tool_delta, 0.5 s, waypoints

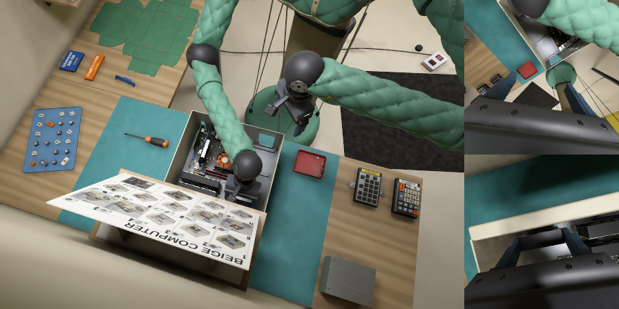R 15 1012 207, -11 93 -36, -96 0 28, 79. L 151 736 397, 0 100 0, -43 0 90, 97. Base. Camera 1138, -1 93 36, 100 1 0

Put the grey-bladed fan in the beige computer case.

R492501516500500500490 L500500500 B500500500
